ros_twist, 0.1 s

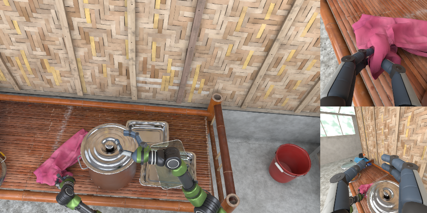R 450 495 694, 59 81 4, 81 -59 0, 35, tips 0 -27 146, 12 26 147, -12 26 146. L 479 901 64, 39 60 -71, 84 -54 0, 0, tips 0 5 146, 12 -7 148, -12 -7 147. Camera -176 384 1783, 60 -3 -80, 4 -100 7

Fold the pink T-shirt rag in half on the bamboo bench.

right_twist: {linear: {x: 0.000, y: 0.000, z: 0.000}, angular: {x: 0.00, y: 0.00, z: 0.00}}
right_gripper: {position: 0.035}
right_thumb: {thumb_x: 0.000, thumb_y: 0.000, thumb_z: 0.000}
right_index: {index_x: 0.000, index_y: 0.000, index_z: 0.000}
right_middle: {middle_x: 0.000, middle_y: 0.000, middle_z: 0.000}
left_twist: {linear: {x: 0.079, y: -0.030, z: -0.008}, angular: {x: -0.12, y: 0.06, z: 0.00}}
left_gripper: {position: 0.000}
left_thumb: {thumb_x: 0.000, thumb_y: 0.000, thumb_z: 0.000}
left_index: {index_x: 0.000, index_y: 0.000, index_z: 0.000}
left_middle: {middle_x: 0.000, middle_y: 0.000, middle_z: 0.000}
